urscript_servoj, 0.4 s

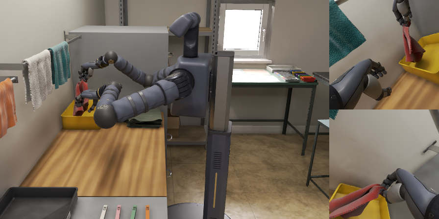R joints 61 23 -40 97 16 -86 42, 688 -149 270, 38 -3 -92, 92 -7 38, 2, tips 14 44 122, 19 61 126, 4 61 126, -13 54 121, -27 55 110. L joints 70 41 -79 122 15 -72 74, 574 80 187, 46 -9 -89, -87 18 -46, 40, tips 15 -19 124, 21 -74 125, 4 -74 125, -13 -74 122, -27 -77 110. Torso joints 671. Base. Camera -159 1534 731, 20 -92 -33, -98 -22 1
servoj([1.0574, 0.3995, -0.6957, 1.6960, 0.2717, -1.4937, 0.7374]) # right
rq_move(250) # right
set_thumb([0.014, 0.044, 0.122]) # right
set_index([0.019, 0.061, 0.126]) # right
set_middle([0.004, 0.061, 0.126]) # right
set_ring([-0.013, 0.054, 0.121]) # right
set_little([-0.027, 0.055, 0.110]) # right
servoj([1.2195, 0.7236, -1.3764, 2.1266, 0.2613, -1.2545, 1.2905]) # left
rq_move(149) # left
set_thumb([0.015, -0.019, 0.124]) # left
set_index([0.021, -0.074, 0.125]) # left
set_middle([0.004, -0.074, 0.125]) # left
set_ring([-0.013, -0.074, 0.122]) # left
set_little([-0.027, -0.077, 0.110]) # left
set_torso([0.671])
set_base([0.000, 0.000, 0.0000])

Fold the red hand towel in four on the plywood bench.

servoj([1.0954, 0.3872, -0.7096, 1.8266, 0.2634, -1.5230, 0.7468]) # right
rq_move(255) # right
set_thumb([0.019, 0.070, 0.108]) # right
set_index([0.020, 0.040, 0.117]) # right
set_middle([0.005, 0.049, 0.120]) # right
set_ring([-0.013, 0.054, 0.122]) # right
rq_move(148) # left
set_base([0.000, 0.000, -0.0001])
